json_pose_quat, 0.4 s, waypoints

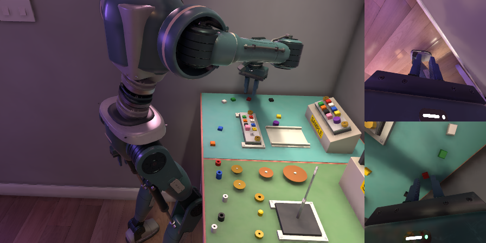R 501 -21 850, 0 0 -100, -33 94 0, 28. L -7 320 404, -3 -1 -100, 100 1 -3, 21. Base. Camera -357 -784 1454, 45 69 -57, 84 -54 1
{"right": {"position": [0.501, -0.021, 0.850], "rotation": [0.000, -0.168, 0.986, 0.000], "gripper": 0.028}, "left": {"position": [-0.007, 0.320, 0.404], "rotation": [0.004, -0.704, -0.710, 0.014], "gripper": 0.021}, "base": [0.000, 0.000, 0.000]}

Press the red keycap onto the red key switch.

{"right": {"position": [0.503, -0.019, 0.841], "rotation": [0.000, -0.216, 0.976, 0.000]}, "left": {"position": [-0.007, 0.319, 0.404], "rotation": [0.002, -0.708, -0.706, 0.013]}}
